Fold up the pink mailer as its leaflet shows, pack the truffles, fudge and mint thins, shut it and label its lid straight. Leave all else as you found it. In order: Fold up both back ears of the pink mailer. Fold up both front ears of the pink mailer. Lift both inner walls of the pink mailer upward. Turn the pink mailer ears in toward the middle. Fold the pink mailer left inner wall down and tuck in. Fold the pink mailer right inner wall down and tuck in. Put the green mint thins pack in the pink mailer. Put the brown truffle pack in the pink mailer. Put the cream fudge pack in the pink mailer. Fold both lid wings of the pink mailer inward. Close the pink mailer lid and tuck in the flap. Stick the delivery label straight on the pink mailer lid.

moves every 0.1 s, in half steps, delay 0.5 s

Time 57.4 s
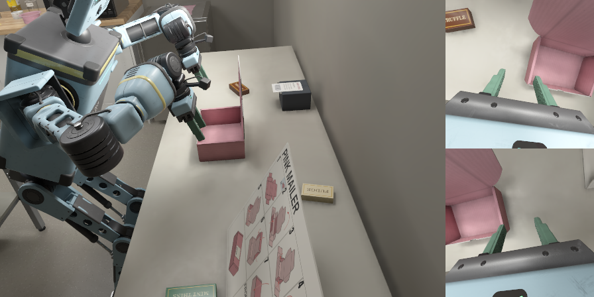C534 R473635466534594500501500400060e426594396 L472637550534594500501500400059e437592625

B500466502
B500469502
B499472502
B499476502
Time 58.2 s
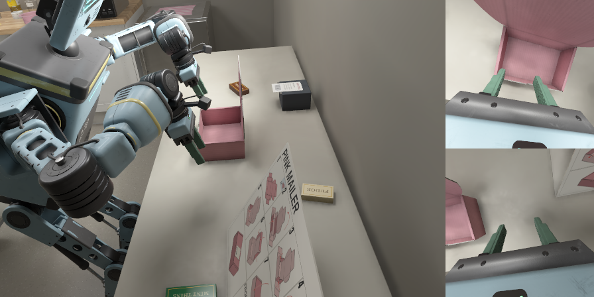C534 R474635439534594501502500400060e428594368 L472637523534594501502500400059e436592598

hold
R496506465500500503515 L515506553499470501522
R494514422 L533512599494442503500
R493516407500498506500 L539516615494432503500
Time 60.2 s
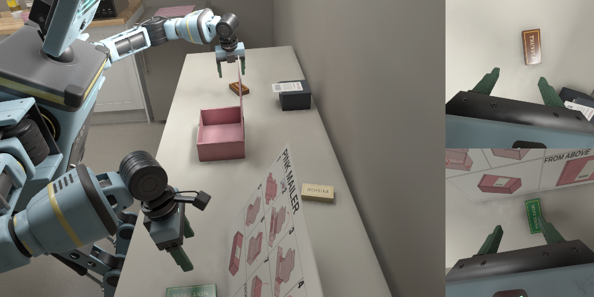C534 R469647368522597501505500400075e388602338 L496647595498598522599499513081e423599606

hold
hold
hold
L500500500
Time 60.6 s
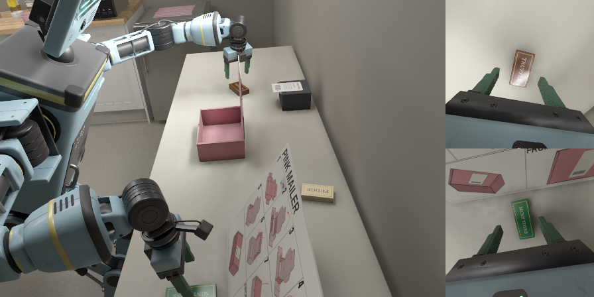C534 R469657361521598501505500400075e385604338 L500657609490598518590501543081e428603601

hold
R501500499
L501498499
hold
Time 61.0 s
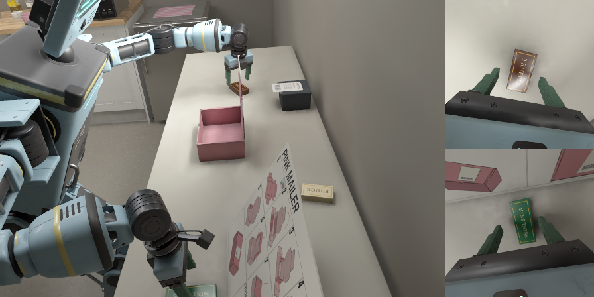C534 R469662362521598501505500400075e385604338 L501662609491598519590500543081e428606601

R501500501
hold
hold
R496518496 L501522504500500500497
R492536491500502500497 L503544509500502500500
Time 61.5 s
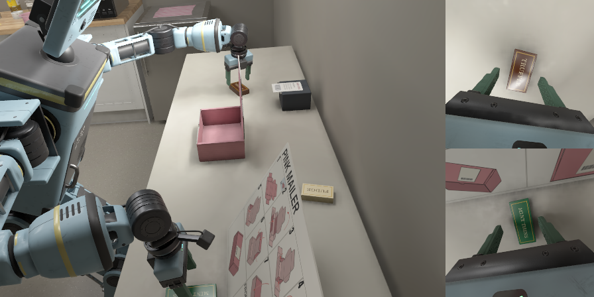C534 R469662361521598501505500400075e385604338 L501662609491598519590500543081e428606601

R493540493 L503546506500502500497
R497532497500500500497 L503532503
R500516500 L500518500500500500497
R500504500500500500497
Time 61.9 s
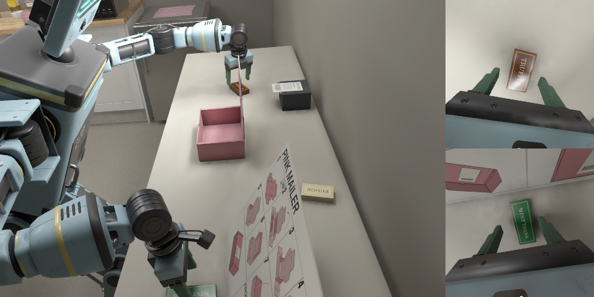C534 R469662362521598501505500400075e385604338 L501662609491598519590500543081e428606601

L500500500500500500497
R499500501500500500497 L500500500
L500500500500500500497
R500500500500500500497
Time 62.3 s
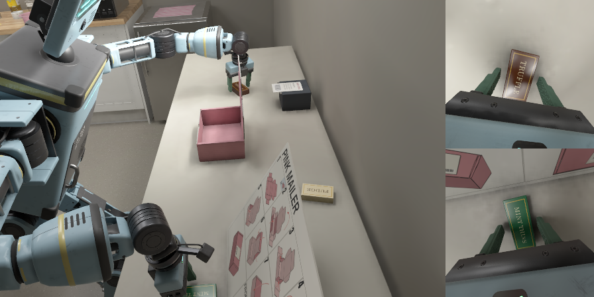C534 R468670360521598501505500400069e384605337 L501671611491598519591500542073e429610600

L500500500500500500497
R500500500500500500497
R500500500 L500500500500500500497
R500500500500500500497
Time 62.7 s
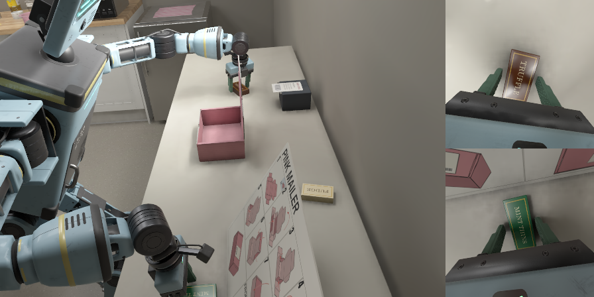C534 R468670361521598501505500400063e384605337 L501671611491598519591500542067e429610600

L500500500500500500497
R500500500500500500497
L500500500500500500497
R500500500500500500497
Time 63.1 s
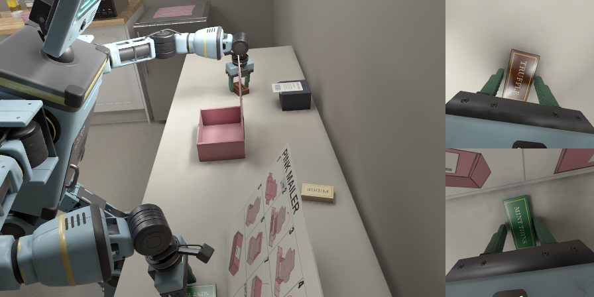C534 R468670360521598501505500400057e384605337 L501671611491598519591500542061e429610600

L500500500500500500497
R500500500500500500497
L500500500500500500497
R500500500500500500497
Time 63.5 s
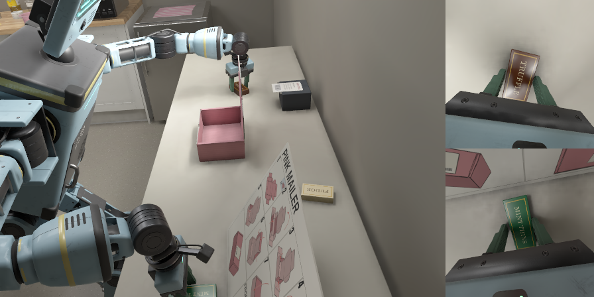C534 R468670360521598501505500400051e384605337 L501671611491598519591500542055e429610600

hold
hold
hold
R500458500
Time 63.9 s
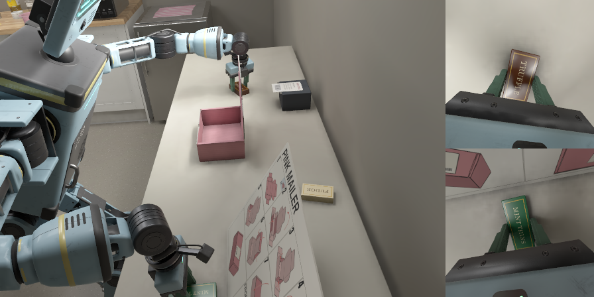C534 R468670360521598501505500400045e384605337 L501671611491598519591500542052e429610600

R500416503
R501402513
R502414525
R506438550
R509462575
R514482601e561492511
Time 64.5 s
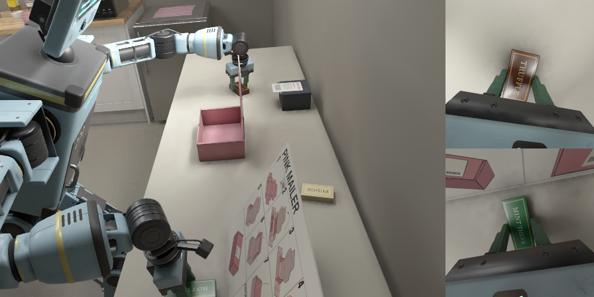C534 R468664360521598501505500400044e384604337 L501671611491598519591500542051e429610600

R515494616e575488517
R515500625500502500500e586488525
R515502625e591490534
R515498625e594488542
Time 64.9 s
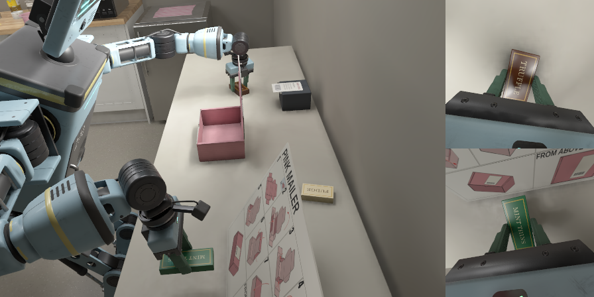C534 R469647369521598501504500400044e386603338 L501671611491598519591500542051e429610600

R514498623501500501500
R514500623
R517500623
R517498623500502500500e592486583
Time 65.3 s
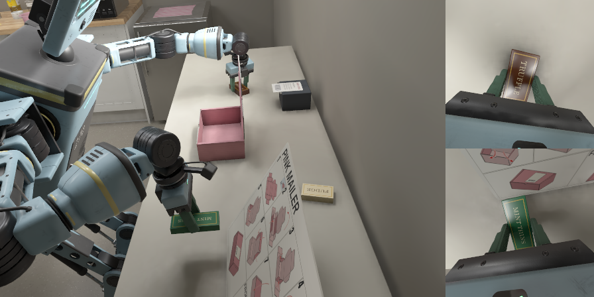C534 R472646394521598500504499400044e402601342 L501671611491598519591500542051e429610599

R515500625e586486592
R515498625e578490597
R514500623e569496603
R515498625501500499500e559494607
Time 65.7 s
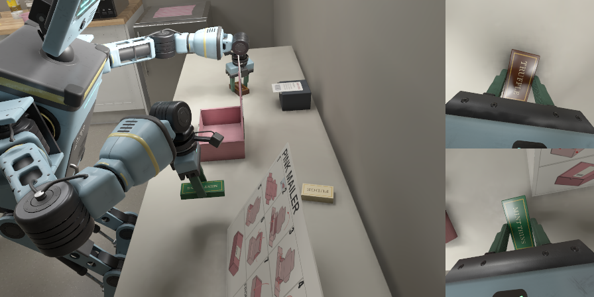C534 R475646422521598500503500400044e423599354 L501671611491598519591500542051e429610599

R515500625e551496612
R515498625e541492617
R515498625500502500500
R517498623
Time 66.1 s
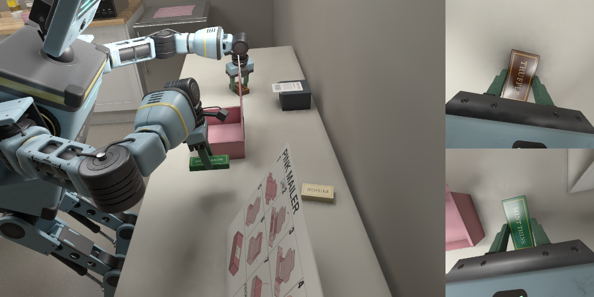C534 R478646449520598500502499400044e442596374 L501671611491598519591500542051e429610599

R515500622
R515500619
R514506612
R512530581501500499500
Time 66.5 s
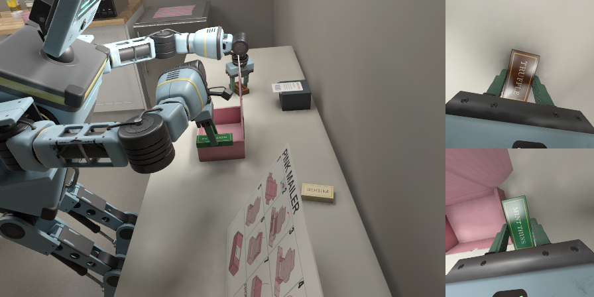C534 R482646477521598500502499400044e453595399 L501671611491598519591500542051e429610599

R508558545 L500492500
R507578518 L501458499
R503582506 L500422497e500460506
R500562497 L496406493500504500500e490452510
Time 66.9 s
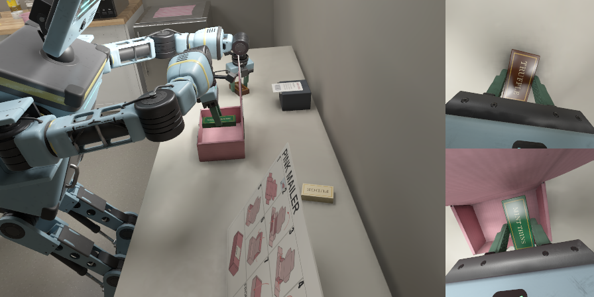C534 R485646504520598499501499400044e456595427 L501671611491598519591500542051e429610599

R499538499 L487412484500512500500
R500528500 L479432464500526500500
R500526500501500499506 L468458442500542500500
R501516499 L456478423500554500500
